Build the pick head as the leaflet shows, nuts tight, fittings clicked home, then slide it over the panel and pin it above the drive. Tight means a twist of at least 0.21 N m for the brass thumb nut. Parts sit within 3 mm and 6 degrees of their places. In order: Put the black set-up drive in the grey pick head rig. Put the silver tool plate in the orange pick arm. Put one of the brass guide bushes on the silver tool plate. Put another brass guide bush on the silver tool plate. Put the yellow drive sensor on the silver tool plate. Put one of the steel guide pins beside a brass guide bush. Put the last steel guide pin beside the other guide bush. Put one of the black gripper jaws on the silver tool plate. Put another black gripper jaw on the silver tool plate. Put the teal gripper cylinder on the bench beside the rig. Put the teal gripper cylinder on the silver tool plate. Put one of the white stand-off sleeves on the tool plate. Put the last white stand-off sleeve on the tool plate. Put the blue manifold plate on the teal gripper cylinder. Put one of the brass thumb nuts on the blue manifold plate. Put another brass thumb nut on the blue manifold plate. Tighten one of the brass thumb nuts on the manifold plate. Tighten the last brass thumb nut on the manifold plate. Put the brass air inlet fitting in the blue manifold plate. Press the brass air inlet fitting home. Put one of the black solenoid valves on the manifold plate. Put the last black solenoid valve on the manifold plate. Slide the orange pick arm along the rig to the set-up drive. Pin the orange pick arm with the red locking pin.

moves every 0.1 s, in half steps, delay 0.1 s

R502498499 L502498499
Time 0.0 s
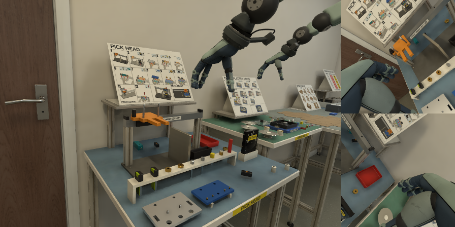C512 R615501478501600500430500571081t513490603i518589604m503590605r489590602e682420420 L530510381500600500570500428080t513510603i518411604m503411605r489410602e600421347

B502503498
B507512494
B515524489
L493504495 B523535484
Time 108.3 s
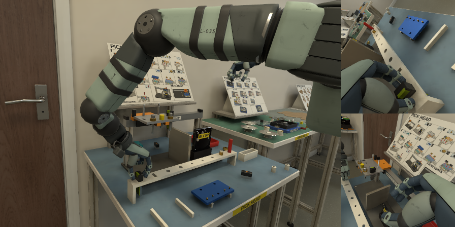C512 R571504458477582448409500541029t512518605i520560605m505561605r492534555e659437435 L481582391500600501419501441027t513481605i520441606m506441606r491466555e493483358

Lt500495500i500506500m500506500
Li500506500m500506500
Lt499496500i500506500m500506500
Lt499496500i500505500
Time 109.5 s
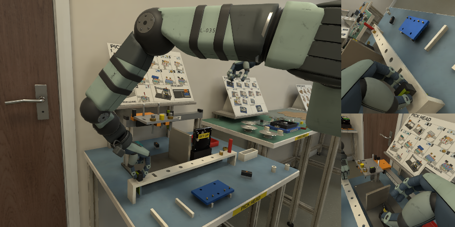C512 R571504459477582448409500541029t512518605i520560605m505561605r492534555e659437435 L481581391500600501419501441011t513474604i520450605m505449605r491466553e493482358

L503418498r500500498
L503414498
L503426498499496498500r500500498
L501446502499484498500
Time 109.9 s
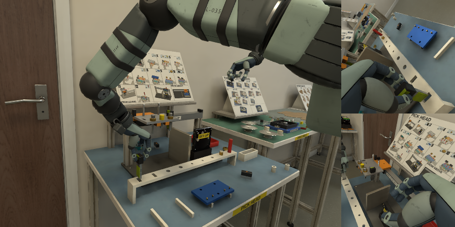C512 R571504458477582448409500541029t512518605i520560605m505561605r492534555e659437435 L481566391500600501419500441011t513474604i520450605m506449605r491466551e495470357

L497460506500468500500r500499498
L493470511500454500500
L488472516500446500500
L486472520500442500500r500499498
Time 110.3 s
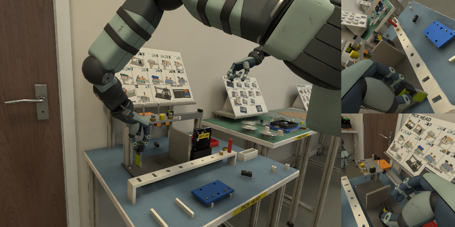C512 R571504459477582448409500541029t512518605i520560605m505561605r492534555e659437435 L480557393500600501441500419011t512474604i520450605m506449605r491465548e498458354

L486472520500442500500
L483474519500442500500
L482474517500442500500
L481472516500442500500
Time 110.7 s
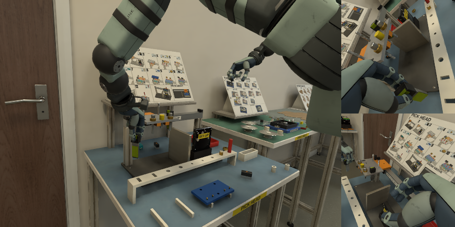C512 R571504458477582448409500541029t512518605i520560605m505561605r492534555e659437435 L476552398500600500480500402011t512474604i520450605m506449605r491464547e502450353

L483470515500442500500
L483470515498442501500
L486470515499442503500
L487468514501442502500
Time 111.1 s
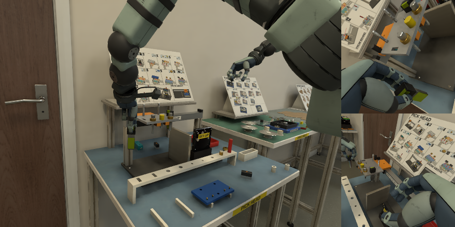C512 R571504458477582448409500541029t512518605i520560605m505561605r492534555e659437435 L472546401500600499521499402011t512474604i520450605m506449605r491464547e509443354

L488468512500440500500
L491468512500440500500
L494468513500442500500
L496468514501442502500
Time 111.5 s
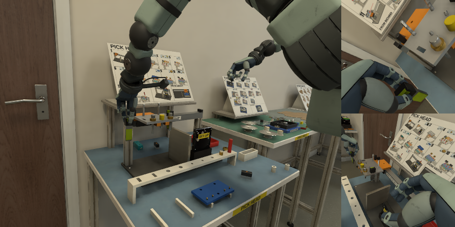C512 R571504459477582448409500541029t512518605i520560605m505561605r492534555e659437435 L470541404500600499556499417011t512474604i520450605m506449605r491464547e516438357

L498470513501440502500
L502468515500440500500
L505468516500440500500
L508468518500442500500
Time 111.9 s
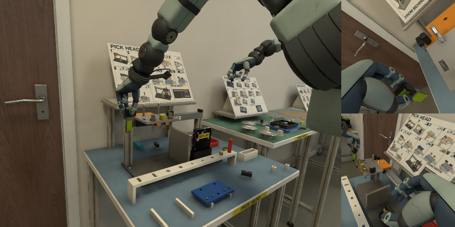C512 R571504459477582448409500541029t512518605i520560605m505561605r492534555e659437435 L469534407500600499588499452011t512474604i520450605m506449605r491464547e531435365

L511470519500442500500
L513472522501440502500
L516474523501440502500
L521476525502442499500e514520529
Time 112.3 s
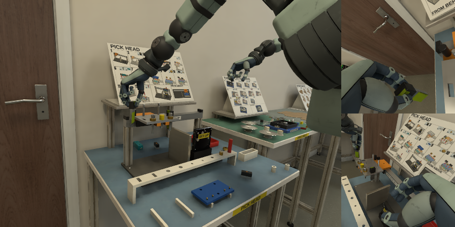C512 R571504459477582448409500541029t512518605i520560605m505561605r492534555e659437435 L471529411500600499599500487011t512474604i520450605m506449605r491464547e538436370

L524478525502442499500e507524528
L524482525500442500500e504534535
L525486527500442500500e501546541
L523492524502446499500
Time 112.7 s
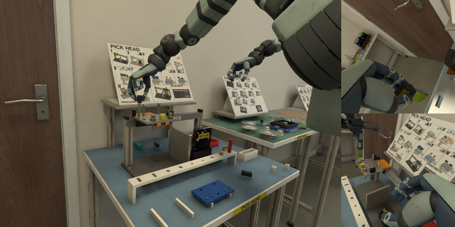C512 R571504459477582448409500541029t512518605i520560605m505561605r492534555e659437435 L476525417500600499596500528011t512474604i520450605m506449605r491464547e541440376

L519500517502454499500
L513504511500466500500
L509506504500478500500
L503504498500486500500
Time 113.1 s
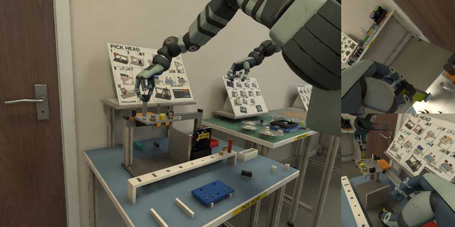C512 R571504459477582448409500541029t512518605i520560605m505561605r492534555e659437435 L480525422500600500583500556011t512474604i520450605m506449605r491464547e542449383

L500502496
hold
hold
Lt502486495i498507497m499506498
hold
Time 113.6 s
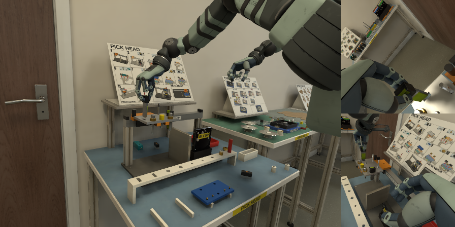C512 R571504459477582448409500541029t512518605i520560605m505561605r492534555e659437435 L480526422500600500581500559011t512474604i520450605m506449605r491464547e542451384

hold
L499500494
L498500492
L499498494
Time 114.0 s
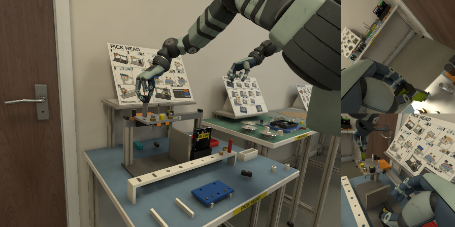C512 R571504459477582448409500541029t512518605i520560605m505561605r492534555e659437435 L480526422500600499581500559011t513473604i519449605m505449606r491464547e542451384

hold
Lt501487496
hold
L499500498499502498500
L499504498497504499500
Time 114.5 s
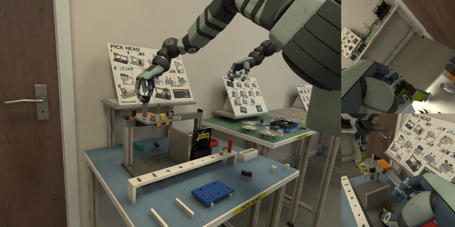C512 R571504459477582448409500541029t512518605i520560605m505561605r492534555e659437435 L480526421500600499581500559011t512473604i519449605m505449606r491464547e542451384

L498506497497506499500
L498504497498506501500
L498502497
L501502497500502500500
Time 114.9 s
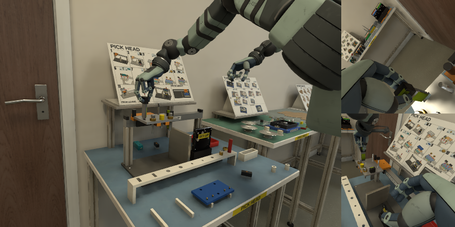C512 R571504459477582448409500541029t512518605i520560605m505561605r492534555e659437435 L479527422501600498583501556011t512473604i519449605m505449606r491464547e542451384

L500504496
L500504496
L500504496
L501504497
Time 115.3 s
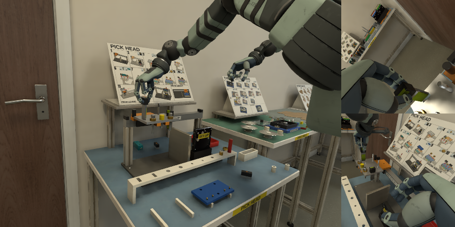C512 R571504459477582448409500541029t512518605i520560605m505561605r492534555e659437435 L479528422501600497583501555011t512473604i519449605m505449606r491464547e542452385

L501506497
L500508496
L500508496
L500510496
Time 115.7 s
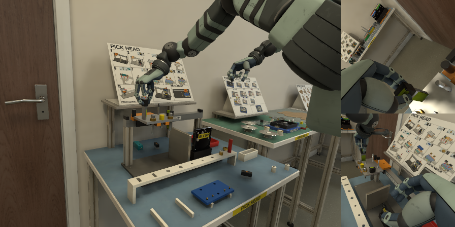C512 R571504459477582448409500541029t512518605i520560605m505561605r492534555e659437435 L479530422500600498583501555011t512473604i519449605m505449606r491464547e541452385

L501510497
L500510496
L500510496t500487496
L500510496
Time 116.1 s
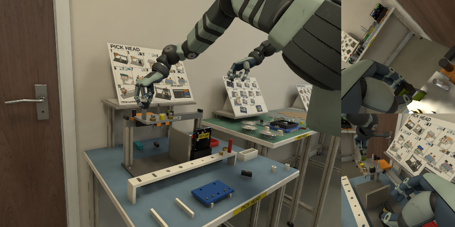C512 R571504459477582448409500541029t512518605i520560605m505561605r492534555e659437435 L479532422501600498583501555011t512473604i519449605m505449606r491464547e541453385

L501510497
L501510497
L500510496
L500510496
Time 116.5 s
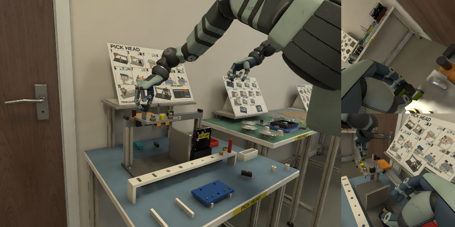C512 R571504459477582448409500541029t512518605i520560605m505561605r492534555e659437435 L479534422501600498583501555011t512473604i519450605m505449606r491464547e540454386

L500510496
L500510496
L500510496
L501510497
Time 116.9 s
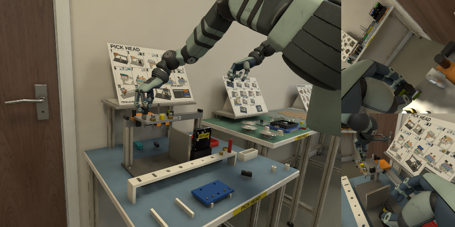C512 R571504459477582448409500541029t512518605i520560605m505561605r492534555e659437435 L479537421501600498583501555011t512473604i519450605m505449606r491464547e539455386

L499510498
L498510497
L500510496
L500512496
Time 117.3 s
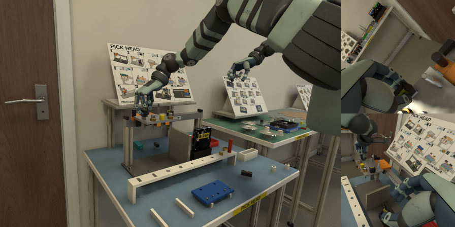C512 R571504459477582448409500541029t512518605i520560605m505561605r492534555e659437435 L479539422500600498583501555011t512473604i519450605m505449606r491464547e539457387

L500510496
L500510496
hold
hold
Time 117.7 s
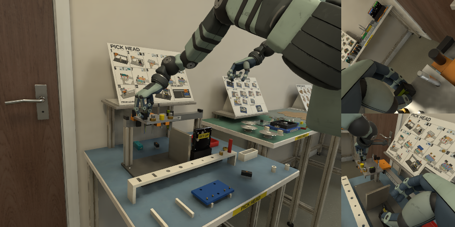C512 R571504459477582448409500541029t512518605i520560605m505561605r492534555e659437435 L479542422501600498583501555011t512473604i519450605m505449606r491464547e538458387

hold
Lt500493498i500504499m500503499
Lt499500500i500501500m500501500
Lt500501500i500499500m500499500
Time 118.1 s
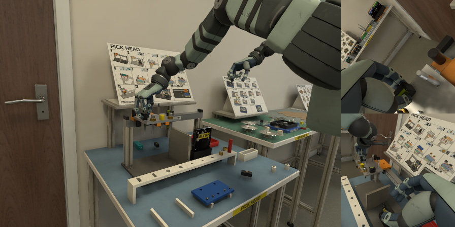C512 R571504459477582448409500541029t512518605i520560605m505561605r492534555e659437435 L479542421501600498583501555011t512474604i520449605m505449606r491464547e538458387

hold
L501500497t500501500i500499500m500499500
Li500498500m500498500
Lt500505500i500495500m500495500
Li500494500m500494500r500501504
Lt501503500
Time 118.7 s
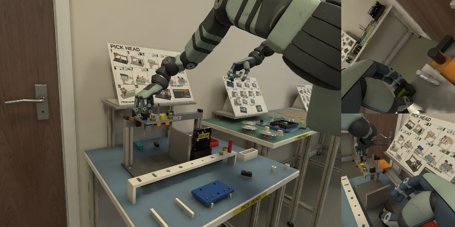C512 R571504459477582448409500541029t512518605i520560605m505561605r492534555e659437435 L479542421501600498583501555017t512477604i520446605m505446606r491464547e538458387

Lr500500505
Lm500499499r500501505
hold
L500488496r500501503
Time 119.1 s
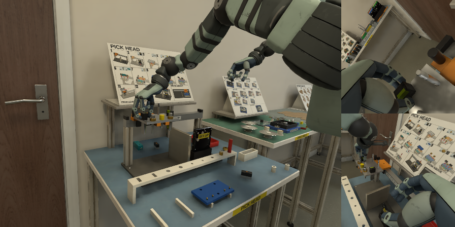C512 R571504459477582448409500541029t512518605i520560605m505561605r492534555e659437435 L479542421501600498583501555025t512480604i520442605m505442606r491465552e538458387

L500470496
L499460491500508500500
L497466483500520500500
L492480463500534500500
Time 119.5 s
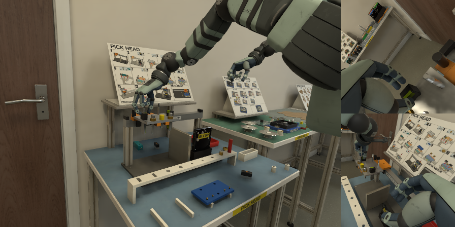C512 R571504459477582448409500541029t512518605i520560605m505561605r492534555e659437435 L479537421500600498584501554025t512480604i520442605m505441605r491466555e539455386

L487496438500548500500
L482510418500558500500
L481522412500562500500
L478530411502562499500
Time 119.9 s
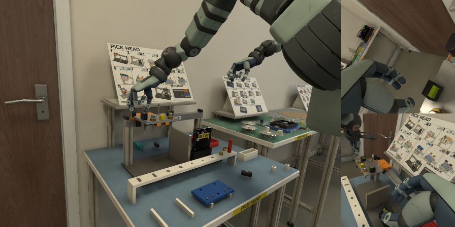C512 R571504459477582448409500541029t512518605i520560605m505561605r492534555e659437435 L477536410500600497597501524025t512480604i520442605m505441605r491466555e537442376

L477534416502560499500
L476538419502560499500
L476540424500560500500
L476542426500562500500
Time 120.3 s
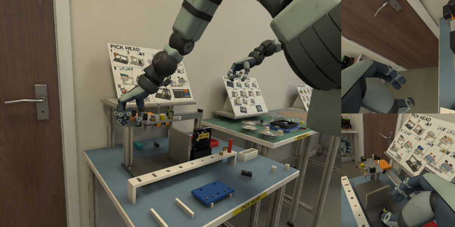C512 R571504459477582448409500541029t512518605i520560605m505561605r492534555e659437435 L472542393500600498598500481025t512480604i520442605m505441605r491466555e527435363

L477542428500562500500
L477542428500562500500
L478540430500562500500
L479538431502562499500
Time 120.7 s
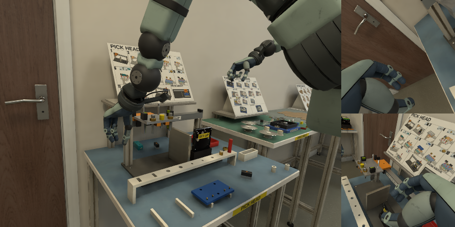C512 R571504459477582448409500541029t512518605i520560605m505561605r492534555e659437435 L467551379500600499581499441025t512480604i520442605m505441605r491466555e509438346

L482534429502562499500
L483532427500562500500
L483530424500562500500
L485526423500558500500
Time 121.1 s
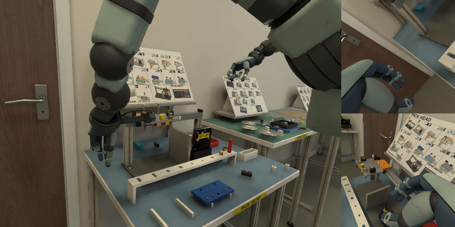C512 R571504458477582448409500541029t512518605i520560605m505561605r492534555e659437435 L463559364500600500549500413025t512480604i520442605m505441605r491466555e497447328

L485522427500550500500
L488516440500536500500
L493512456500524500500
L497506474500514500500
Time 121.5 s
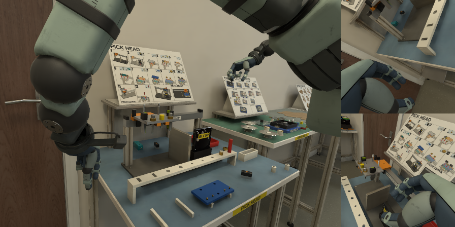C512 R571504458477582448409500541029t512518605i520560605m505561605r492534555e659437435 L459564348500600500513500401025t512480604i520442605m505441605r491466555e491458318

hold
hold
hold
hold
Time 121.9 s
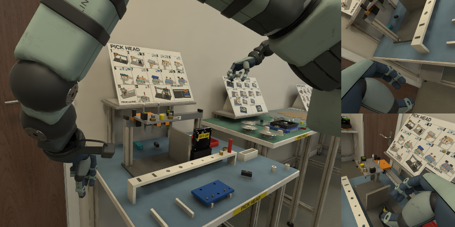C512 R571504458477582448409500541029t512518605i520560605m505561605r492534555e658437435 L458565346500600500509500400025t512480604i520442605m505441605r491466555e491458317

hold
L504498502
hold
hold
L504498500
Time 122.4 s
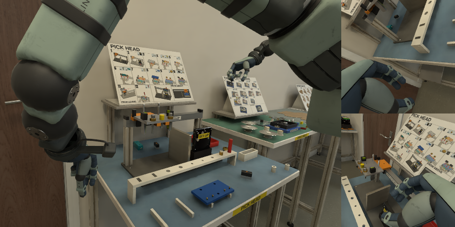C512 R571504458477582448409500541029t512518605i520560605m505561605r492534555e658437435 L459565347500600500509500400025t512480604i520442605m505441605r491466555e491458317

hold
hold
B503500498
B510502494
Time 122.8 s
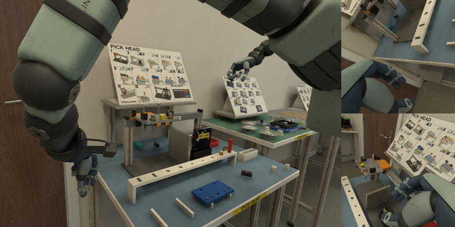C512 R571504458477582448409500541029t512518605i520560605m505561605r492534555e658437435 L459565347500600500509500400025t512480604i520442605m505441605r491466555e491458318

B520503489
B529504484
B538505479
B545506475
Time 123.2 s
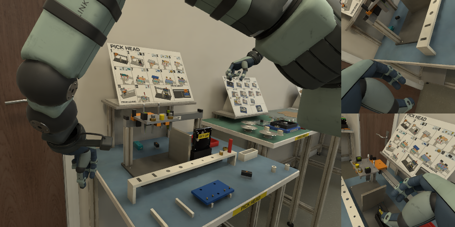C512 R570503464475582449410500544029t512518605i520560605m505561605r492534555e656437439 L455564356500600500506500400025t512480604i520442605m505441605r491466555e485458326

B550507473
B553507471
B555507469
B556507469
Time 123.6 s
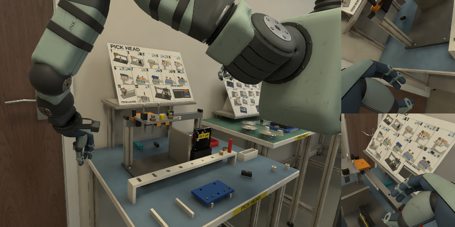C512 R565504483472582451414500550029t512518605i520560605m505561605r492534555e650437451 L442565384500600500498500400025t512480604i520442605m505441605r491466555e471458351

B554507470
B550506472
B545505475
B538505479
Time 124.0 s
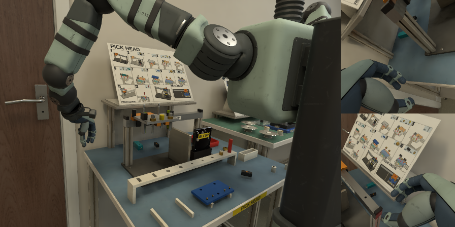C512 R562504503467582453418500558029t512518605i520560605m505561605r492534555e645437463 L431565415500600500490500401025t512480604i520442605m505441605r491466555e457458380

B530504483
B521503488
B512502493
hold
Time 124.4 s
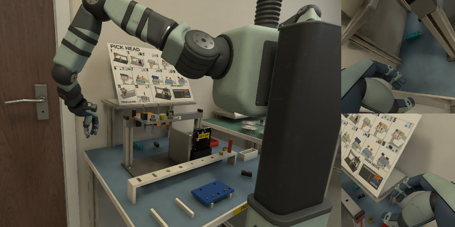C512 R562504516465582455421500562029t512518605i520560605m505561605r492534555e642437471 L427565435500600500485500401025t512480604i520442605m505441605r491466555e451458398

hold
hold
hold
hold
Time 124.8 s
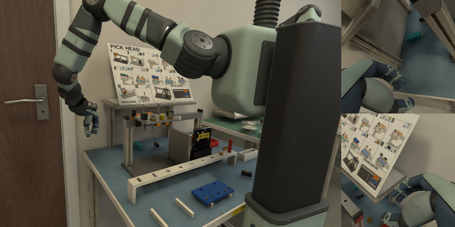C512 R563503515465582455422500562029t512518605i520560605m505561605r492534555e642437472 L426564435500600500484500401025t512480604i520442605m505441605r491466555e450458399

L507496500506508506500t500502500i500498500m501498500
L517490497513516511500t500506500i500494500m501494500
L529492495520526518500t500507500i500493500m500493500
L538496494527534523500
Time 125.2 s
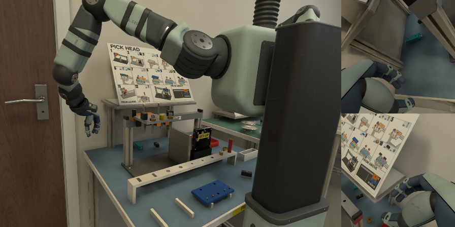C512 R562504516465582455422500562029t512518605i520560605m505561605r492534555e641437472 L428564436497600504479503402029t512481604i520440605m505439605r491466555e450458398

L544500493530538524500
L544502493532540523500
L543504491533540520500
L539506491531538517500
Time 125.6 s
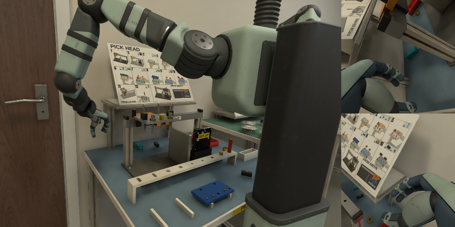C512 R562504516465582455422500562029t512518605i520560605m505561605r492534555e642437472 L435563435484595527453517413039t512487604i520435605m505434605r491466555e448461395

L529508497523532512500
L516514512515526505500
L504524535502524496500
L497534555495524491500
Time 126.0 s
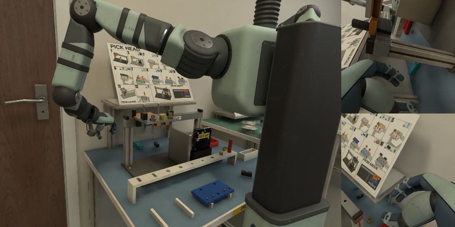C512 R562504516465582455422500562029t512518605i520560605m505561605r492534555e642437472 L441565436485587546433525430039t512487604i520434605m505434605r491466555e445468390

L493538564492524491500
L496538565494522494500
L501536564499520498500
L508534565503518501500
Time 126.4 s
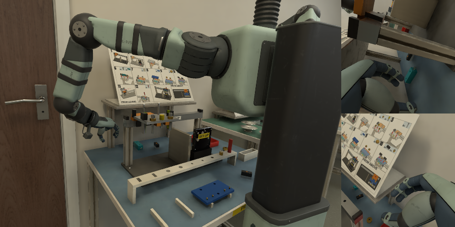C512 R562504516465582455422500562029t512518605i520560605m505561605r492534555e641437472 L441574449498590545423527442039t512487604i520434605m505434605r491466555e443479394

L513532566506516503500
L518530566510514508500
L526530564513512511500
L534528561514510513500
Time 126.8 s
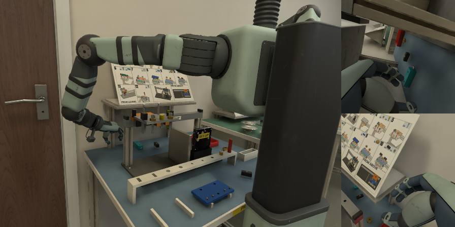C512 R562504516465582455422500562029t512518605i520560605m505561605r492534555e642437472 L443582464502587549415527455039t512487604i520434605m505434605r491466555e444493405

L541526559517508513500
L547524556517508513500
L553522550517506513500
L556520548517504513500
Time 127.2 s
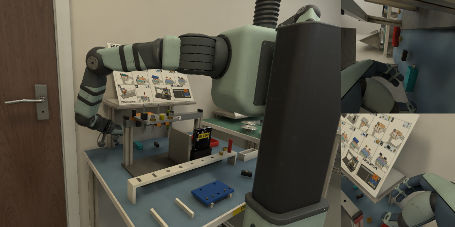C512 R562504516465582455422500562029t512518605i520560605m505561605r492534555e642437472 L452588477498581558410524463039t512487604i520434605m505434605r491466555e447498414

L557516546517502513500
L554514540516502512500
L542510529512502509500
L526506517e507512512
